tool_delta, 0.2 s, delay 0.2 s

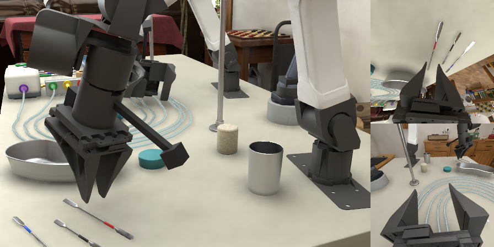R -64 202 950, 34 16 -93, -91 -18 -37, 75. L -122 263 478, -35 93 10, -63 -16 -76, 26. Camera 303, 0 33 94, 100 0 0

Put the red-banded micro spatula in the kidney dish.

R500500500 L508503515512497497500
